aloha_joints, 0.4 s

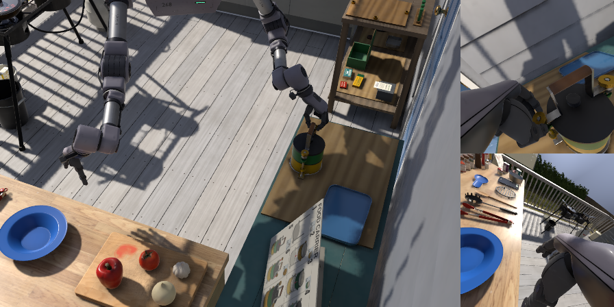R joints 53 6 33 -20 -109 142, 576 -420 261, 13 -3 -99, -84 -53 -9, 96, tips 15 -12 123, 26 105 124, 5 106 125, -16 106 122, -40 102 103. L joints -25 28 107 -11 -63 86, 341 472 150, 15 -8 -98, -46 -89 0, 18, tips 17 -31 124, 22 -65 125, 5 -63 124, -12 -41 57, -27 -39 52. Torso joints 708. Base. Camera 1771 -82 1500, -70 11 -71, 14 99 1
[-0.439, 0.480, 1.875, -0.187, -1.095, 1.493, 0.19, 0.017, -0.031, 0.124, 0.022, -0.065, 0.125, 0.005, -0.063, 0.124, -0.012, -0.041, 0.057, -0.027, -0.039, 0.052, 0.921, 0.106, 0.582, -0.346, -1.896, 2.473, 1.00, 0.015, -0.012, 0.123, 0.026, 0.105, 0.124, 0.005, 0.106, 0.125, -0.016, 0.106, 0.122, -0.040, 0.102, 0.103, 0.708, 0.000, 0.000, 0.000]

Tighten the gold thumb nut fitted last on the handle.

[-0.479, 0.535, 1.885, -0.128, -0.997, 1.420, 0.04, 0.017, -0.066, 0.107, 0.021, -0.046, 0.118, 0.005, -0.048, 0.117, -0.012, -0.043, 0.056, -0.027, -0.040, 0.051, 0.921, 0.106, 0.581, -0.347, -1.895, 2.473, 1.00, 0.015, -0.012, 0.123, 0.026, 0.105, 0.124, 0.005, 0.106, 0.125, -0.016, 0.106, 0.122, -0.040, 0.102, 0.103, 0.708, 0.000, 0.000, 0.000]
